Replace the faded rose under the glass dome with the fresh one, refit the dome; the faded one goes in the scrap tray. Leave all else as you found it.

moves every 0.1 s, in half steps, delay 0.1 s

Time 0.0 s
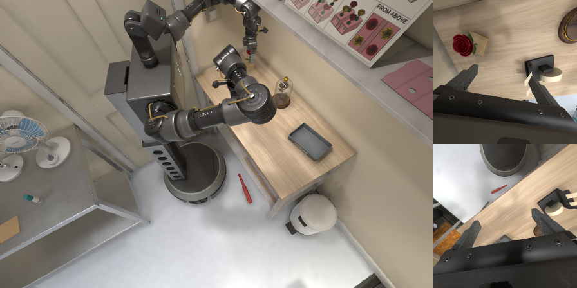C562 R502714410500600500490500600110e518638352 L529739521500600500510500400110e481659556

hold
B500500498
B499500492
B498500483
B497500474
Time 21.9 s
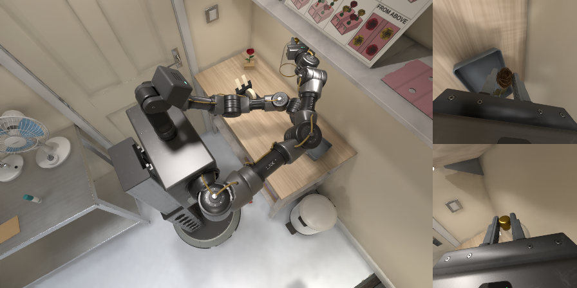C562 R574675470501517599600500499023e558677342 L597760406547587514586451513031e496719413

L495532478489492501500
L498522496
hold
hold
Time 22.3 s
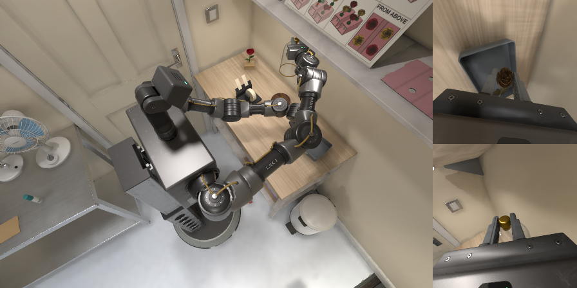C562 R574676471501517599600500499023e558677342 L596766402545589510586454522031e496721409

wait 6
L498498499
hold
hold
hold
L499518502
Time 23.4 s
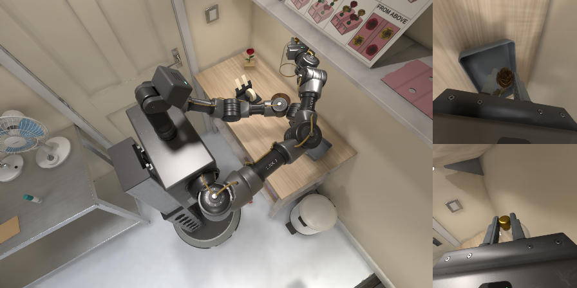C562 R574675470501517599600500499023e558677342 L596766402545589510586454522031e496722409

L500536500
L500552500
L500554500
L498546499
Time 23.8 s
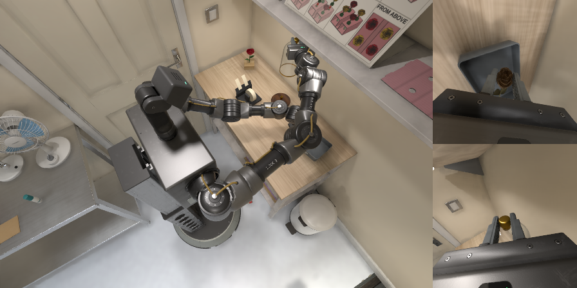C562 R574675470501517599600500499023e558677342 L596772402545589510586454522031e495722408

L498530499
L498514499
hold
L500500500
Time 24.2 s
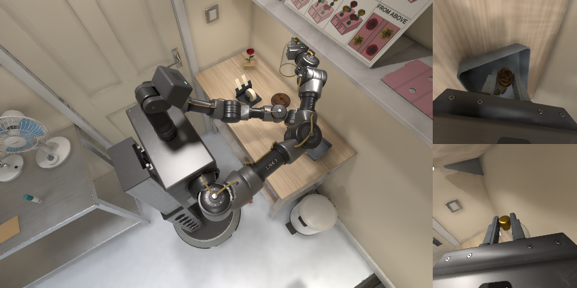C562 R574675470501517599600500499023e558677342 L596779402545589510586454522031e495723408

hold
hold
L498498499500500500529
hold
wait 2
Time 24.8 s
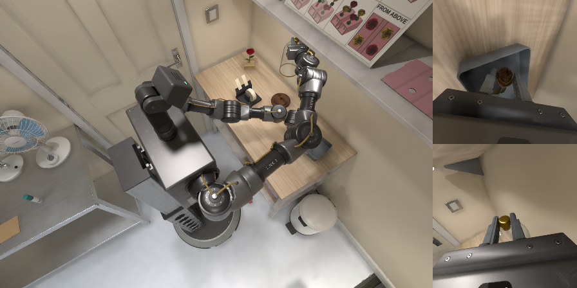C562 R574675470501517599600500499023e558677342 L596779402545589510586454522043e495723408

L500500500
hold
L498496499
L493482497
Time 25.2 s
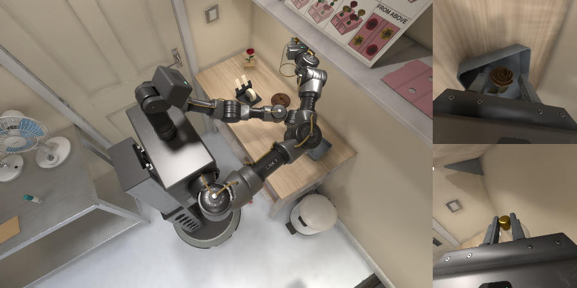C562 R574675470501517599600500499023e558677342 L596780402545589510586454522060e495723408

L487466497
L477442500501502498500e483524517
L467430512505504497500e477530525
L466452558517510488500
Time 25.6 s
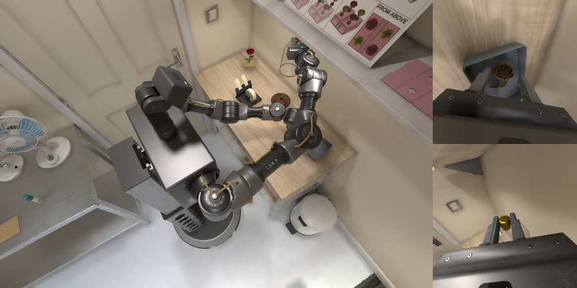C562 R574675470501517599600500499023e558677342 L594775401545589510586454521060e493726409

L469486601529518480500
L467506630535522479500
L463504632532522482500
L456488624527518486500e430516605
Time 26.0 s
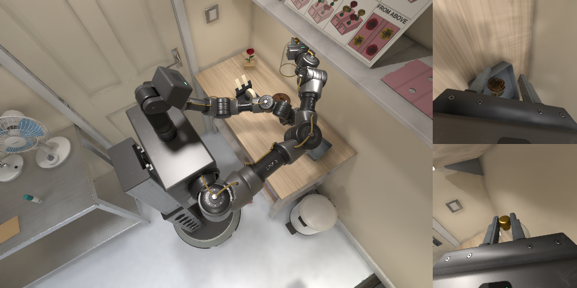C562 R574675470501517599600500499023e558677342 L587767419557580519581442503060e482735425

L446474618523514488500e428510599
R498496496500500500500 L440462609518510491500e430506583
L437456609515508494500e435504568
L436450608515508494500e438502558
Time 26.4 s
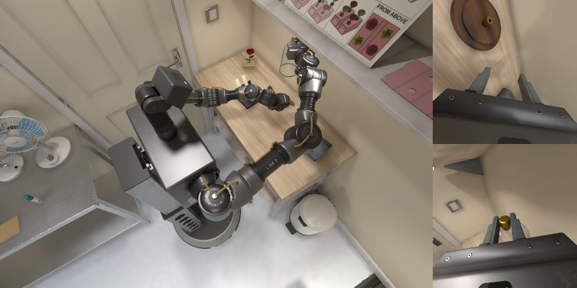C562 R574675470501517598600500499023e558677342 L576763443566571525575436484060e467737445

R500500500 L434448606514506496500e442498553
L433444602513504497500e447492550
L434444601513504497500e451486548
L431444601514506499500e450480552
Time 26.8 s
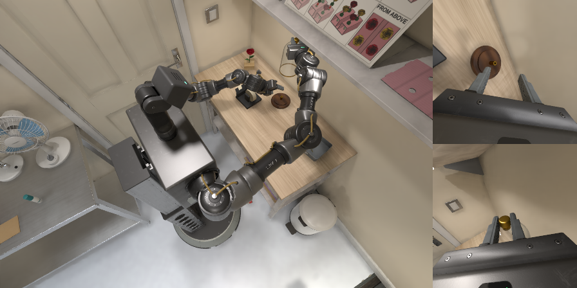C562 R574676471501517598600500499023e558677342 L563752465570566529572435474060e455737456

L430446603514506499500e445474556
L428452604517506498500e433470557
L430458605520508498500
L426466607524510499500
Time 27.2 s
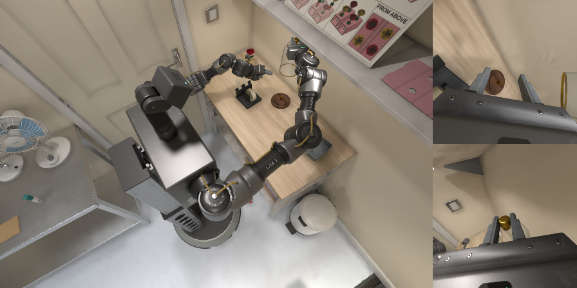C562 R574675470501517598600500499023e558677342 L548742486572561533569438464060e443732467

L426476607530512498500
L425492609535516498500
L426508607540518499500
L427530603550520499500
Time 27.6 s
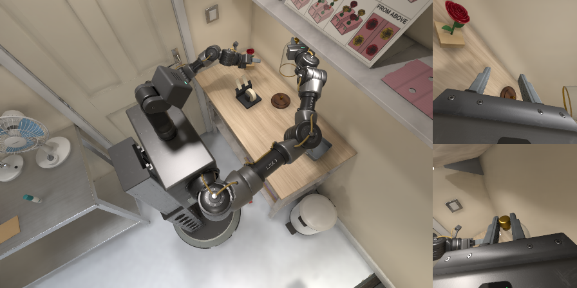C562 R574676470501517598600500499023e558677342 L533737508576554538565446446060e423728476

L433550595555522498500
L438566586560524499500
L445570581560524499500
L462570572554522500500
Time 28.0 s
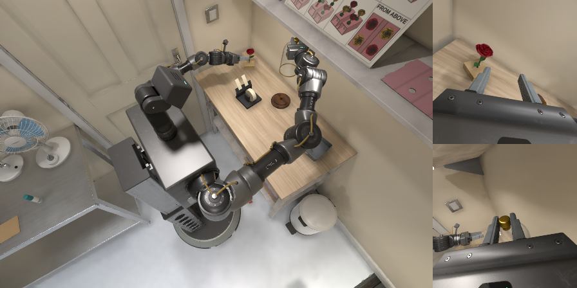C562 R574675470501517598600500499023e558677342 L519746528582539542554471421060e404727475

L481564567546518501500
L504546549528510500500
L519526531513504500500
L518510512504502501500
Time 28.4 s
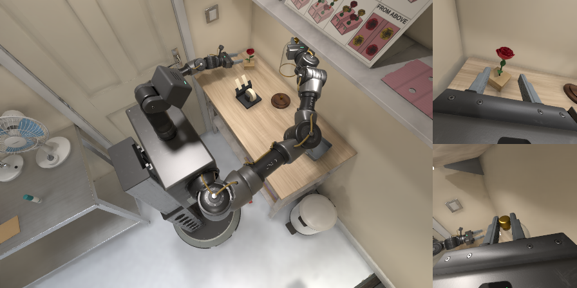C562 R574676471501518598600500499023e558677342 L514758542588526541543498410060e405729474

L509502502
hold
hold
hold
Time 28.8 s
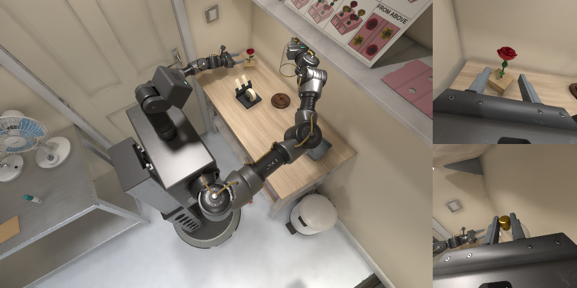C562 R574675470501517598600500499023e558677342 L517760544588525541542500409060e409729475

hold
hold
hold
hold
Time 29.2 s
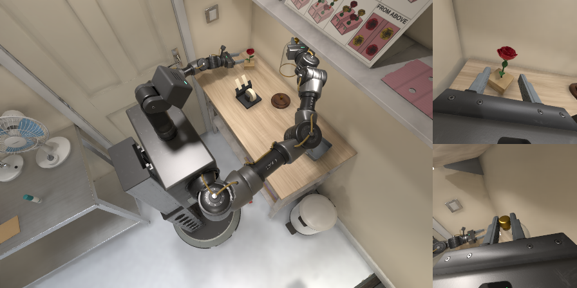C562 R574676470501517598600500499023e558677342 L517760544588525541542500409060e409729475

hold
L513502506499500502460
L530508514497500503460
L549512522496500505460
L558516527496498505462
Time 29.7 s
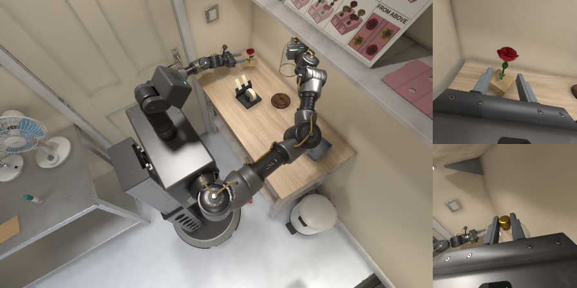C562 R574675470501517598600500499023e558677342 L521761546587527540542499409043e413729475

L554512523
L540510517497500503500
L526506513499500502500
L518504509
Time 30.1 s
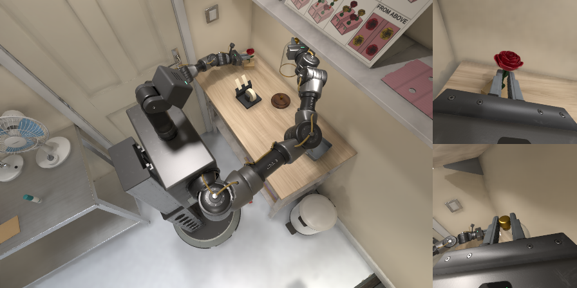C562 R574676471501517598600500499023e558677342 L531764550587530540542498409013e429726476

L509504505
L504500501
hold
hold
